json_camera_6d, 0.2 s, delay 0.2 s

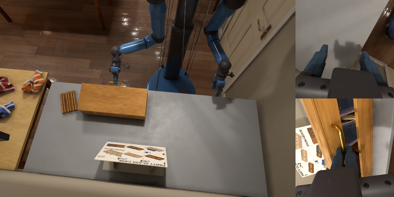R -237 -117 1451, -8 94 33, 6 -33 94, 8. L 488 -54 1425, -4 71 71, -8 -71 70, 70. Base. Camera 2255, 0 -39 -92
{"right": {"position": [-0.237, -0.117, 1.451], "rotation": [-0.995, -0.093, 0.035, 0.063, -0.326, 0.943], "gripper": 0.008}, "left": {"position": [0.488, -0.054, 1.425], "rotation": [-0.996, 0.027, -0.081, -0.076, -0.708, 0.703], "gripper": 0.070}, "base": [0.000, 0.000, 0.000]}

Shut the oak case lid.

{"right": {"position": [-0.237, -0.117, 1.460], "rotation": [-0.995, -0.091, 0.039, 0.066, -0.319, 0.946], "gripper": 0.007}, "left": {"position": [0.488, -0.054, 1.425], "rotation": [-0.996, 0.027, -0.081, -0.076, -0.708, 0.703], "gripper": 0.070}, "base": [0.000, 0.000, 0.000]}
